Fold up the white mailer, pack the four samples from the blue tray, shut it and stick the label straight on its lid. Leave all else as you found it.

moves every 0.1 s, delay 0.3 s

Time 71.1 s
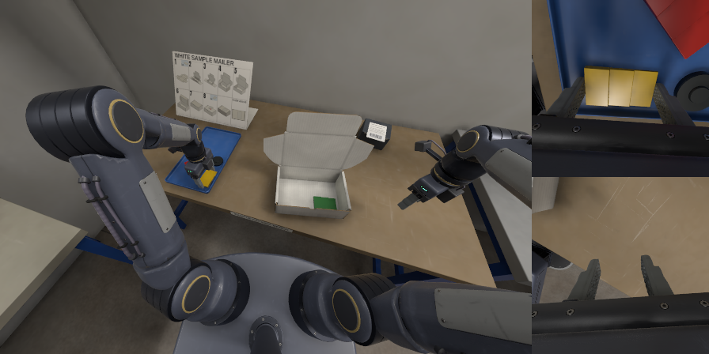C555 R605618312500600500591500541050e581534242 L438652359500600500532500595083e440539302 E506554

L537464483500495500500
L549473478500494500500
L555478475500494500500
L556482475499494500500
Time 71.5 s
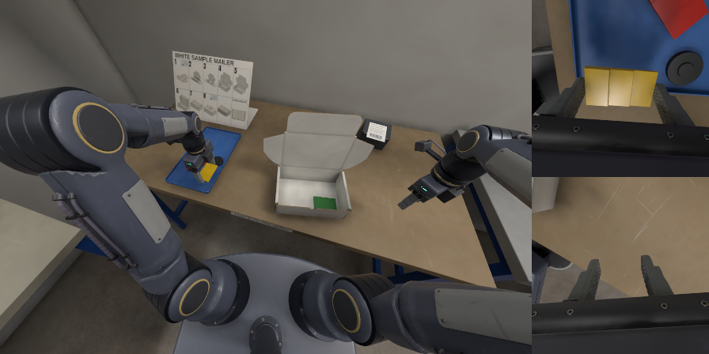C555 R605618312500600500591500541050e581534242 L444638357500600501529499596083e439536293 E506554

L556483475499494500500
L557484477500494499500
L558486480500494499500
L561489486500495499500
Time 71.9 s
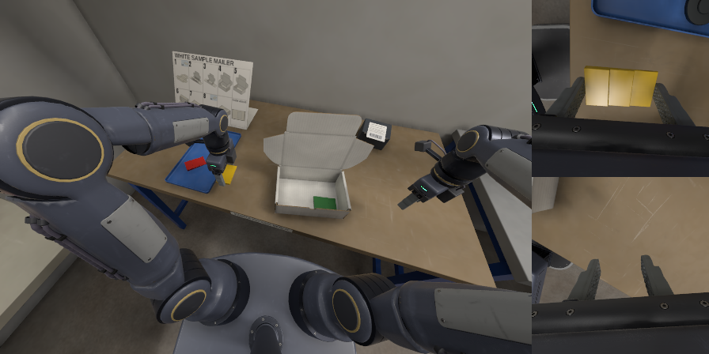C555 R605618312500600500591500541050e581534242 L467629347499600500521500598083e442532284 E506554

L562494491500497500500
L563497496500498500500
L563501499500498499500
L554514500500498499500
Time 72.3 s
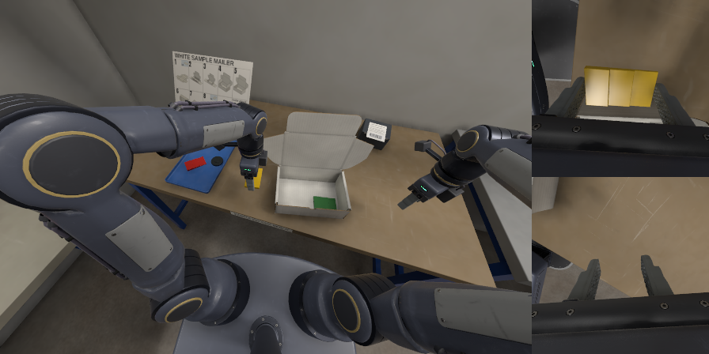C555 R605618312500600500591500541050e581534242 L492624339500600500513500599083e449531282 E506554

L540529500
L521543501
L506551500
L498547500
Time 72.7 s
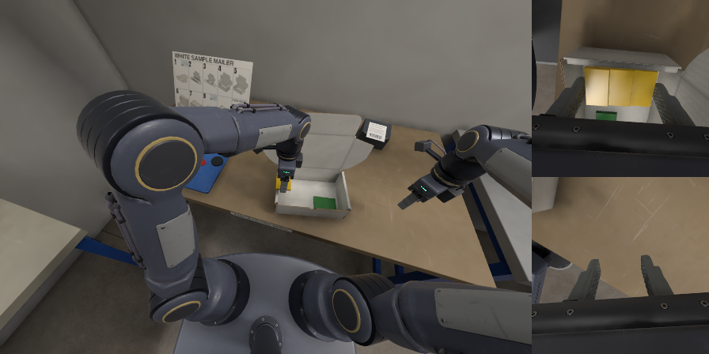C555 R605618312500600500591500541050e580534242 L517628339499600500510500599083e467534287 E506554

L497536500
L498523500
L499513499500500500514
L499505499500500500509
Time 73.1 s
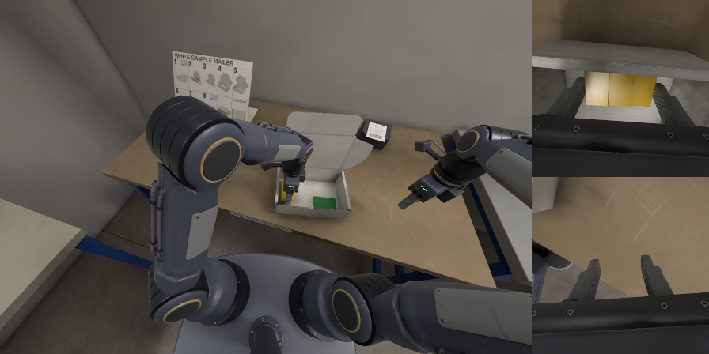C555 R605618312500600500591500541050e580534242 L520647339500600500510500599083e478539293 E506554

hold
hold
hold
hold
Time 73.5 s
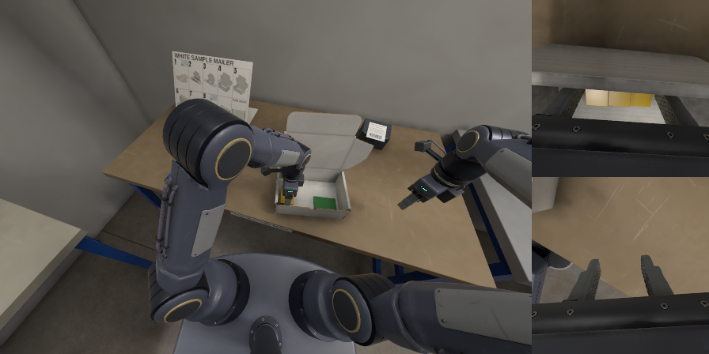C555 R605618312500600500591500541050e580534242 L520652339500600500510500599095e481542296 E506554

hold
L499499500
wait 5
L498499499
hold
hold
hold
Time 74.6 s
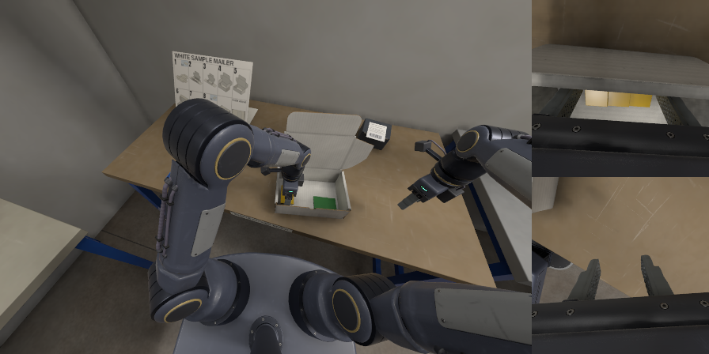C555 R605618312500600500591500541050e580534242 L520652339500600500510500599092e481542296 E506554

L499481499
L499460499
L499446499
L495443499500500500488
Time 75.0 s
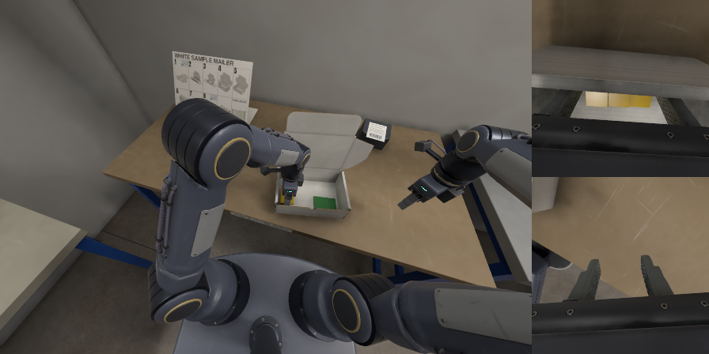C555 R605618312500600500591500541050e580534242 L520651339499600500510500599092e480541296 E506554

L477455500
L456472500
L442487501
L437494502
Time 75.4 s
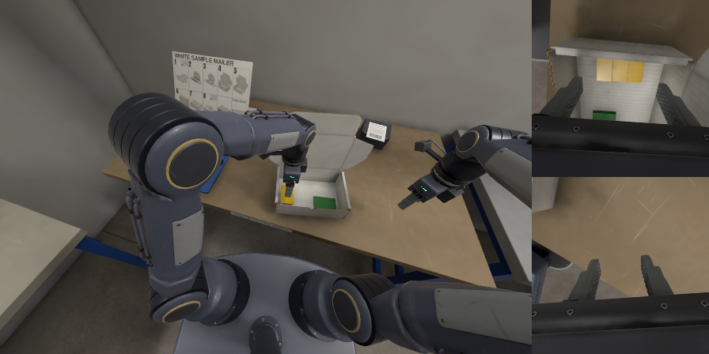C555 R605618312500600500591500541050e580534242 L518629339500600500510500599092e472536289 E506554

L436500509500503500500
L439503517500507500500
L446506528500511500500
L452508537500514501500
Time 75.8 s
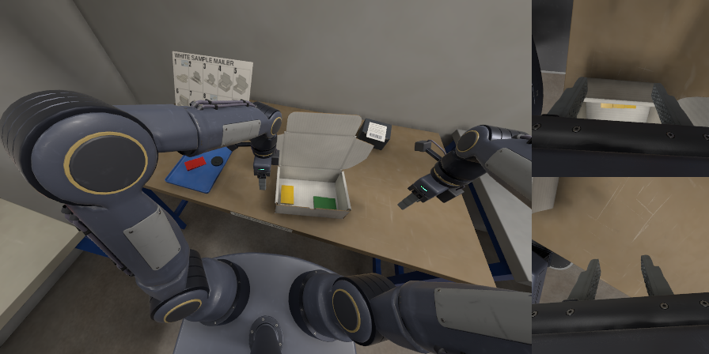C555 R605618312500600500591500541050e580534242 L498624340500600500510500599080e455531283 E506554

L455510542500517501500
L456511543500518500500
L456511544501518500500
L458511544501517500500
